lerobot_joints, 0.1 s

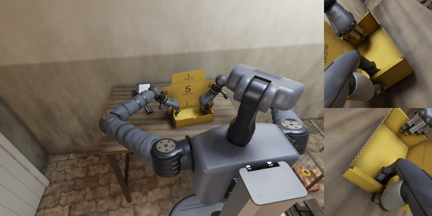R joints 68 35 -70 90 89 -76 -44, 526 -111 32, 4 -19 -98, -5 98 -19, 6, tips 16 33 123, 22 54 122, 6 56 120, -10 42 51, -22 42 51. L joints 77 44 -85 95 106 -58 -46, 512 110 44, 1 0 -100, -3 100 -1, 3, tips 15 -35 124, 22 -53 125, 6 -53 124, -10 -43 56, -22 -41 51. Torso joints 662. Base. Camera -278 274 873, 72 -9 -69, -16 -99 -4
{"right_j1.pos": 67.8, "right_j2.pos": 35.4, "right_j3.pos": -70.2, "right_j4.pos": 89.7, "right_j5.pos": 88.8, "right_j6.pos": -76.3, "right_j7.pos": -44.5, "right_grip.pos": 7, "right_thumb_x.pos": 16.4, "right_thumb_y.pos": 33.1, "right_thumb_z.pos": 123.5, "right_index_x.pos": 22.2, "right_index_y.pos": 53.5, "right_index_z.pos": 121.6, "right_middle_x.pos": 5.8, "right_middle_y.pos": 55.5, "right_middle_z.pos": 120.4, "right_ring_x.pos": -10.0, "right_ring_y.pos": 42.5, "right_ring_z.pos": 51.1, "right_little_x.pos": -22.5, "right_little_y.pos": 42.3, "right_little_z.pos": 51.0, "left_j1.pos": 76.6, "left_j2.pos": 44.3, "left_j3.pos": -84.6, "left_j4.pos": 94.7, "left_j5.pos": 105.7, "left_j6.pos": -58.3, "left_j7.pos": -46.2, "left_grip.pos": 3, "left_thumb_x.pos": 15.4, "left_thumb_y.pos": -35.0, "left_thumb_z.pos": 123.7, "left_index_x.pos": 21.8, "left_index_y.pos": -52.9, "left_index_z.pos": 125.2, "left_middle_x.pos": 6.2, "left_middle_y.pos": -52.7, "left_middle_z.pos": 124.1, "left_ring_x.pos": -10.0, "left_ring_y.pos": -43.4, "left_ring_z.pos": 55.7, "left_little_x.pos": -21.9, "left_little_y.pos": -41.5, "left_little_z.pos": 51.1, "t1.pos": 662.5, "forward.pos": 0.0, "left.pos": 0.0, "turn_left.pos": 0.0}

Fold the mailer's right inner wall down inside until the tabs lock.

{"right_j1.pos": 66.4, "right_j2.pos": 35.2, "right_j3.pos": -70.0, "right_j4.pos": 87.5, "right_j5.pos": 90.4, "right_j6.pos": -76.0, "right_j7.pos": -45.8, "right_grip.pos": 1, "right_thumb_x.pos": 15.4, "right_thumb_y.pos": 33.1, "right_thumb_z.pos": 123.5, "right_index_x.pos": 22.2, "right_index_y.pos": 53.5, "right_index_z.pos": 122.6, "right_middle_x.pos": 5.8, "right_middle_y.pos": 54.5, "right_middle_z.pos": 120.4, "right_ring_x.pos": -10.0, "right_ring_y.pos": 42.5, "right_ring_z.pos": 52.1, "right_little_x.pos": -21.2, "right_little_y.pos": 42.3, "right_little_z.pos": 50.6, "left_j1.pos": 76.2, "left_j2.pos": 43.9, "left_j3.pos": -84.8, "left_j4.pos": 94.0, "left_j5.pos": 106.1, "left_j6.pos": -59.0, "left_j7.pos": -46.8, "left_grip.pos": 0, "left_thumb_x.pos": 15.4, "left_thumb_y.pos": -36.0, "left_thumb_z.pos": 123.7, "left_index_x.pos": 21.8, "left_index_y.pos": -51.9, "left_index_z.pos": 125.2, "left_middle_x.pos": 6.2, "left_middle_y.pos": -51.7, "left_middle_z.pos": 124.1, "left_ring_x.pos": -10.1, "left_ring_y.pos": -43.7, "left_ring_z.pos": 55.6, "left_little_x.pos": -21.4, "left_little_y.pos": -41.5, "left_little_z.pos": 51.0, "t1.pos": 660.5, "forward.pos": 0.0, "left.pos": 0.0, "turn_left.pos": 0.0}
